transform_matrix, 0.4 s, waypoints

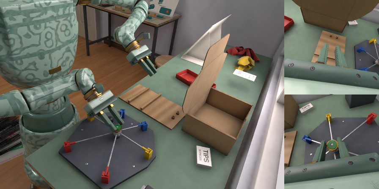R 539 -31 76, 82 -1 -57, 0 -100 1, 31. L 500 249 161, 82 0 -57, 1 -100 1, 20. Base. Camera 863 -413 596, -42 68 -60, 81 58 9
right matrix: 0.572 -0.004 0.820 0.539 0.003 -1.000 -0.007 -0.031 0.820 0.006 -0.572 0.076; gripper: 0.031
left matrix: 0.566 0.009 0.824 0.500 0.010 -1.000 0.004 0.249 0.824 0.006 -0.566 0.161; gripper: 0.020
base: 0.000 0.000 0.000

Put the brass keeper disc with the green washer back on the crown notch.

right matrix: 0.573 0.001 0.820 0.539 -0.003 -1.000 0.003 -0.031 0.820 -0.005 -0.573 0.062; gripper: 0.029
left matrix: 0.570 0.022 0.821 0.500 0.015 -1.000 0.016 0.249 0.821 0.003 -0.571 0.161
